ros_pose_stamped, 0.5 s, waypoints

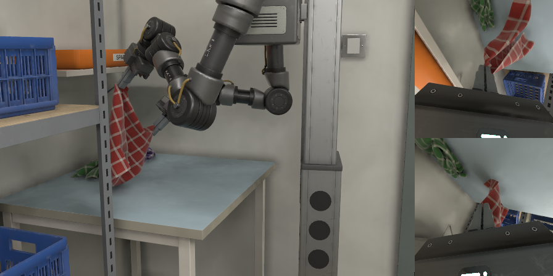R 448 -82 960, 61 39 -69, -79 33 -52, 2. L 497 64 1134, 66 -16 -74, -51 63 -59, 2. Base. Camera -79 1489 1236, 21 -96 -18, -98 -21 -1
right_pose: {position: {x: 0.4480, y: -0.0817, z: 0.9597}, orientation: {x: -0.577, y: 0.715, z: -0.044, w: 0.393}}
right_gripper: {position: 0.0018}
left_pose: {position: {x: 0.4966, y: 0.0636, z: 1.1338}, orientation: {x: -0.372, y: 0.855, z: -0.218, w: 0.288}}
left_gripper: {position: 0.0020}
base: {forward: 0.0000, left: 0.0000, turn_left: 0.000}

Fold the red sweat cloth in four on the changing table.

right_pose: {position: {x: 0.4327, y: -0.1206, z: 1.0373}, orientation: {x: -0.591, y: 0.736, z: -0.104, w: 0.314}}
right_gripper: {position: 0.0029}
left_pose: {position: {x: 0.4809, y: 0.1050, z: 1.0986}, orientation: {x: -0.321, y: 0.896, z: -0.162, w: 0.259}}
left_gripper: {position: 0.0040}
base: {forward: 0.0003, left: 0.0000, turn_left: -0.001}
